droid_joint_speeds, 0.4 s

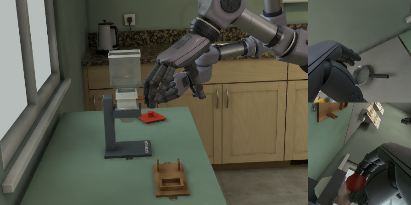R joints -23 12 108 81 -21 -153, 443 -247 201, 94 -24 -26, 25 97 0, 33, tips 15 24 124, 23 72 125, 5 71 125, -12 43 56, -28 40 51. L joints 27 26 95 26 -84 2, 593 425 390, 0 0 -100, -100 0 0, 96, tips 15 12 123, 26 -105 124, 5 -106 125, -16 -106 122, -40 -102 103. Torso joints 733. Base. Camera 903 1350 660, -26 -92 -28, -96 28 -4

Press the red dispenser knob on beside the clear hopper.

[0.11, -0.01, -0.08, -0.10, -0.03, 0.10, 0.81, 0.000, 0.000, 0.000, 0.000, 0.000, 0.000, 0.000, 0.000, 0.000, 0.000, 0.000, 0.000, 0.000, 0.000, 0.000, 0.00, 0.00, 0.00, 0.00, 0.00, 0.00, 0.00, 0.000, 0.000, 0.000, 0.000, 0.000, 0.000, 0.000, 0.000, 0.000, 0.000, 0.000, 0.000, 0.000, 0.000, 0.000, 0.000, 0.000, 0.000, 0.000]
